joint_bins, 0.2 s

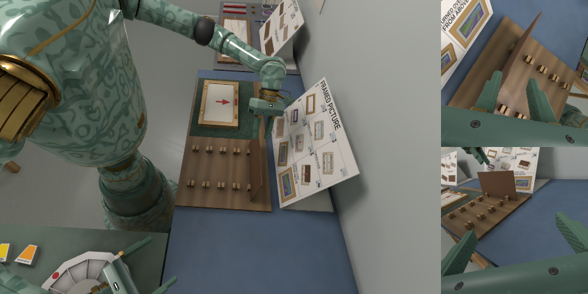R joints -39 33 26 96 -65 71 -129, 276 -386 139, 72 67 -18, 68 -73 1, 110. L joints 67 17 -70 62 -109 80 -56, 542 16 185, -6 -59 -81, -91 -30 28, 36. Torso joints 427. Base. Camera 412 -511 799, -1 60 -80, 100 7 4

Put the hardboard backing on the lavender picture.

128 128 128 128 128 128 128 255 132 107 128 93 144 129 57 83 128 128 128 128
